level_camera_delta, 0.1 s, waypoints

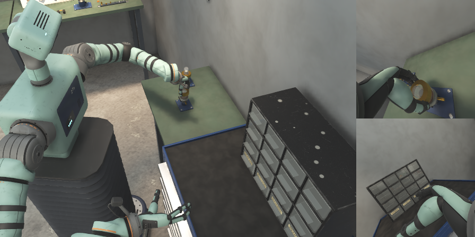R -43 765 430, 46 20 87, 89 -3 -46, 81, tips 13 -10 103, 18 89 104, 3 90 105. L -6 974 1146, 1 100 0, -46 0 -89, 46, tips 13 -10 105, 20 -68 106, 5 -68 105. Base. Camera 1069, -3 71 70, 100 4 0

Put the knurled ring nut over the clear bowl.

R500500501500500500500 L500522500500500500486t501480497i499511499m500510498 B500500500
